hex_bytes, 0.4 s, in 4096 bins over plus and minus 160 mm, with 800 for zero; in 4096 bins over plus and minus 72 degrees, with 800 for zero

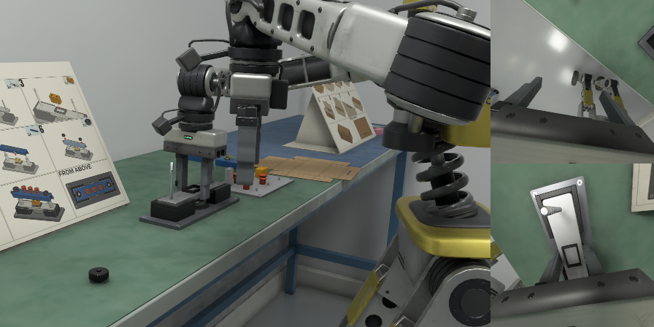R -83 291 1040, 0 100 0, -89 0 46, 40. L 13 164 729, 0 100 0, 8 0 100, 110. Base. Camera 331, 1 22 98, 100 -5 0

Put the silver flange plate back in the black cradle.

7FA8017EB8008008008A0800800800800800800000800800800
